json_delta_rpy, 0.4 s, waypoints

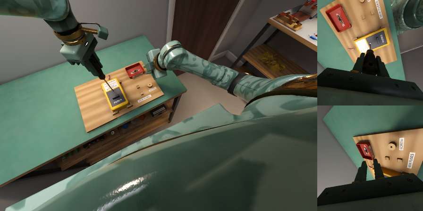R 494 -142 123, 60 28 -74, -78 4 -62, 20. L 501 60 214, 0 1 -100, -85 53 1, 32. Camera 125 -26 536, 37 -18 -91, -44 -90 0

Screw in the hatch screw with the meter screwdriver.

{"right": {"position": {"x": 0.2, "y": 0.1, "z": 0.0}}, "left": {"position": {"x": 0.5, "y": -0.9, "z": -2.5}, "rotation": {"roll": -0.7, "pitch": -0.1, "yaw": -52.7}, "grip": 0.21}}
